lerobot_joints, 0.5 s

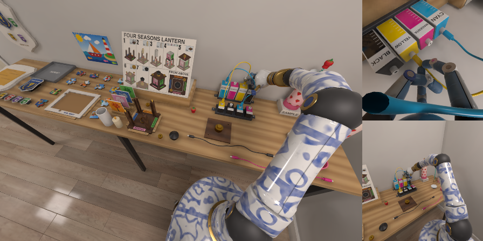R joints 23 39 12 78 56 42 -94, 747 -16 156, 64 50 -58, 42 41 81, 14, tips 0 29 102, 9 2 143, -7 1 143. Torso joints 412. Base. Camera 12 171 629, 59 16 -79, 27 -96 0
{"j1.pos": 22.6, "j2.pos": 39.0, "j3.pos": 12.0, "j4.pos": 77.7, "j5.pos": 56.2, "j6.pos": 41.6, "j7.pos": -94.1, "grip.pos": 10, "thumb_x.pos": 0.0, "thumb_y.pos": 28.9, "thumb_z.pos": 102.2, "index_x.pos": 9.0, "index_y.pos": 2.1, "index_z.pos": 142.8, "middle_x.pos": -7.4, "middle_y.pos": 0.9, "middle_z.pos": 142.7, "t1.pos": 412.4, "forward.pos": 0.0, "left.pos": 0.0, "turn_left.pos": 0.0}

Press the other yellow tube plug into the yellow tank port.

{"j1.pos": 22.6, "j2.pos": 39.0, "j3.pos": 12.0, "j4.pos": 77.7, "j5.pos": 56.3, "j6.pos": 41.5, "j7.pos": -94.1, "grip.pos": 25, "thumb_x.pos": 0.0, "thumb_y.pos": 28.9, "thumb_z.pos": 102.2, "index_x.pos": 23.0, "index_y.pos": 9.8, "index_z.pos": 139.3, "middle_x.pos": -21.3, "middle_y.pos": 8.8, "middle_z.pos": 140.4, "t1.pos": 412.7, "forward.pos": 0.1, "left.pos": 0.0, "turn_left.pos": 0.0}
